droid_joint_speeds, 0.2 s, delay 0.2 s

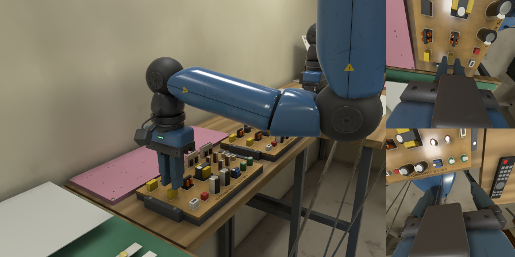R joints 13 -32 137 0 -105 -13, 230 -250 94, 0 0 -100, 0 -100 0, 94. L joints 14 -12 116 0 -104 -104, 349 282 50, 0 0 -100, -100 0 0, 19. Torso joints 744. Camera -67 723 382, 59 -74 -34, -79 -61 -4

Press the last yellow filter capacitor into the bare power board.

[-0.01, 0.00, 0.00, 0.00, 0.00, 0.01, 0.00, -0.65, -0.56, 0.72, 0.00, -0.16, 0.65, 0.38, 0.000]
